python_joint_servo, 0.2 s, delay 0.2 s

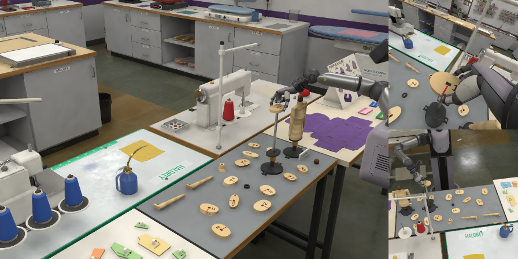R joints 106 60 82 88 105 50 -144, 595 -181 1084, 0 52 -85, 100 0 -1, 35, tips 13 6 105, 13 71 106, 5 38 53, -8 36 46. Torso joints 779. Base. Camera -262 1360 1795, 60 -68 -43, -75 -66 0
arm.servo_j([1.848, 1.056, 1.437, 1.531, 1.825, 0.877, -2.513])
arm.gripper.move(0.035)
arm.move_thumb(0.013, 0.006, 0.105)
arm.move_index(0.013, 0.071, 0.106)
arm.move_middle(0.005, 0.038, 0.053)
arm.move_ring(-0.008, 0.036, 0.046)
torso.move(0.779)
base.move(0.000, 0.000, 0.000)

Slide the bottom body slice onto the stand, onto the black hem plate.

arm.servo_j([1.833, 1.058, 1.423, 1.537, 1.811, 0.855, -2.509])
arm.gripper.move(0.020)
arm.move_thumb(0.015, 0.029, 0.102)
arm.move_index(0.015, 0.049, 0.103)
arm.move_middle(0.005, 0.037, 0.054)
arm.move_ring(-0.008, 0.035, 0.047)
